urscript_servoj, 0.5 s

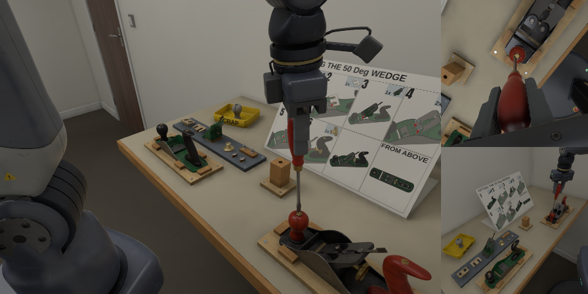R joints 54 13 92 2 69 -167, 297 -311 244, 8 -7 -99, -92 -39 -5, 28. Torso joints 524. Base. Camera -90 -360 464, 77 37 -51, 40 -92 -7
servoj([0.9355, 0.2199, 1.6074, 0.0280, 1.2091, -2.9121])
rq_move(191)
set_torso([0.524])
set_base([0.000, 0.000, 0.0000])

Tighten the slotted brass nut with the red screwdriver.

servoj([0.9428, 0.2185, 1.6094, 0.0270, 1.2115, -2.9192])
rq_move(252)
